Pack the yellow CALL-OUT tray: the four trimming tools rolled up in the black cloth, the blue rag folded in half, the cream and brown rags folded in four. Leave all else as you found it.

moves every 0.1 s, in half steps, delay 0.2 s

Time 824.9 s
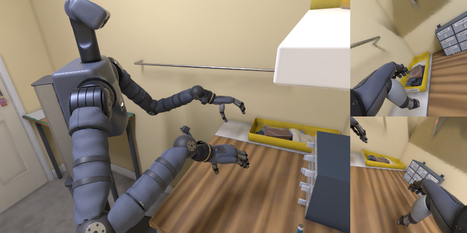C526 R541626398530593523593466513085t515496625i521597626m504597626r487597622l473596607e451607326 L567622486544589489411545502080t514501624i521405626m504406625r488405621l472405607e461621531

R496492501t500496499i500504499m500505499r500505500l500505497 L467490476497494503500m500496500r500496500l500495497
R496492499t500497499 L466492474497494503500t500505500i500495500m500495500r500495500l499494497
R496492499t500496499i500504499m500504500r500504500l499504498 L464494472497494503500m500496500r500496500
R496492501t500496499m500503500r501503500 L464492472497494503500t500505499i500496499m500495500r500495500l499494497
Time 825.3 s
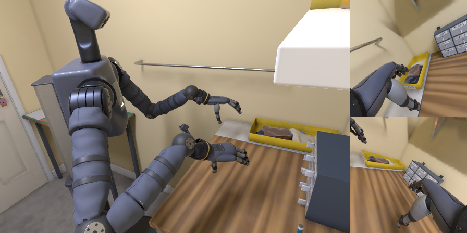C526 R541624398530593523593466513095t515492624i521602625m504602625r487603622l473601604e451606325 L560620481543589488410543496092t515507624i521399625m504400626r488399621l473402606e458625527

R496492501 L469494475497494503500
Rm500501500r500501500 L482496486
hold
R500500500 L500500500
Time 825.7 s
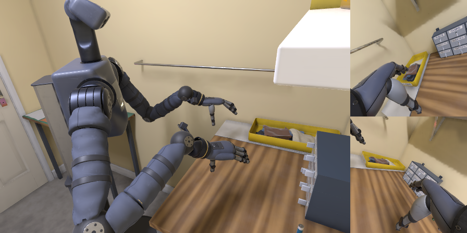C526 R540623398530593523593466513096t515488623i521605624m504606625r488606622l472605602e451605324 L552618475543590488410542491096t515512623i521395624m504394626r488393621l472397603e456628522

hold
hold
hold
hold
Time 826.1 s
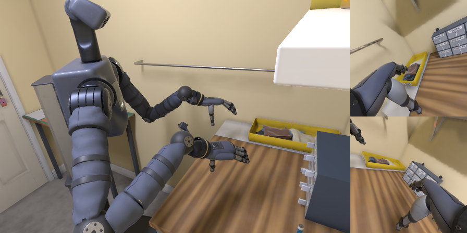C526 R540623398530593523593466513096t515487623i521605624m504606625r487607622l472605602e451605324 L552618475542590488409542491096t515512623i521394624m504394626r488393621l472396603e456628521

hold
hold
hold
hold
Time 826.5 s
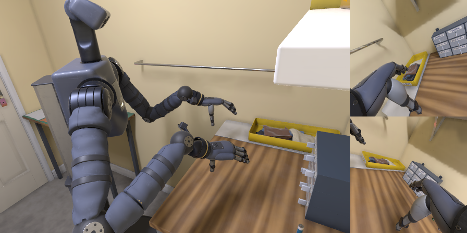C526 R540623398530593523593466513096t515487623i521605624m504606625r487607622l472605602e451605324 L552618475542590488409542491096t515512623i521394624m504394626r488393621l472396603e456628521

hold
hold
hold
hold
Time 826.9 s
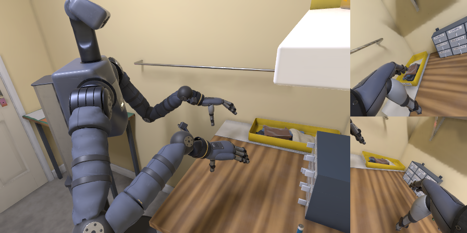C526 R540623398530593523593466513096t515487623i521605624m504606625r487607622l472605602e451605324 L552618475542590488409542491096t515512623i521394624m504394626r488393621l472396603e456628521

done
